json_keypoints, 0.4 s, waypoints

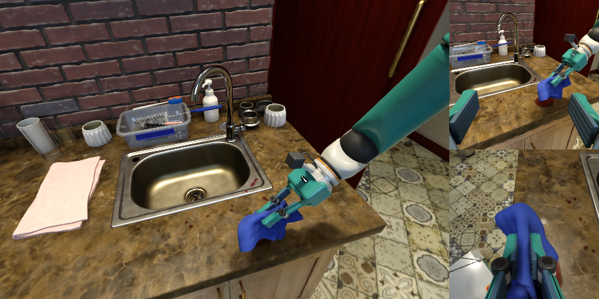R 382 -238 949, 54 62 -57, 75 -66 0, 11. L 391 53 1091, 33 -94 -7, -94 -33 -2, 96. Camera 307 40 1360, 41 -66 -62, -87 -50 -5
{"right": {"points": [317.5, -312.7, 1018.3, 370.3, -228.3, 949.4, 393.7, -248.6, 949.5]}, "left": {"points": [352.0, 166.1, 1099.1, 336.7, 34.1, 1089.6, 446.2, 72.2, 1091.8]}}

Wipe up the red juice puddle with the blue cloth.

{"right": {"points": [317.8, -312.9, 1018.2, 372.0, -229.9, 949.4, 391.7, -246.8, 949.4]}}
